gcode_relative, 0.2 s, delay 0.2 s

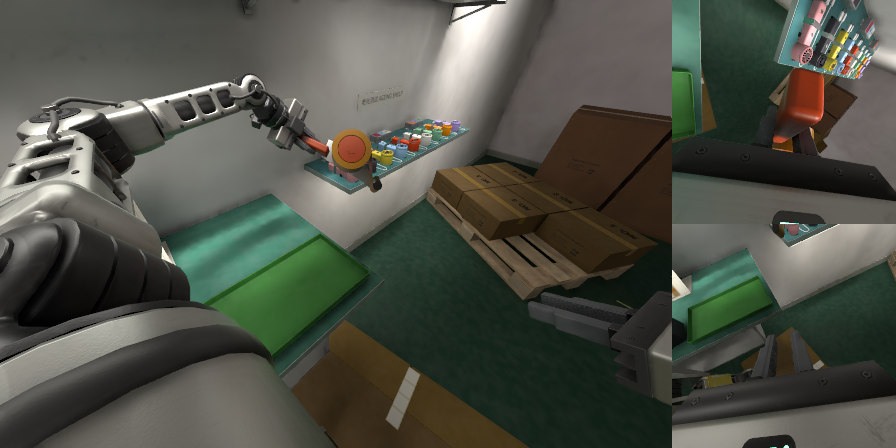R 404 -46 255, 29 75 -59, 93 -36 0, 20. L 528 525 289, 70 -16 -70, 71 8 70, 22. Base. Head 42 40. Camera 104 57 527, 57 51 -64, 67 -74 0

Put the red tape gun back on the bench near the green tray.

T2 G91 G1 X-11.9 Y22.7 Z-19.7 A-5.8 B1.4 C5.6 S0.0
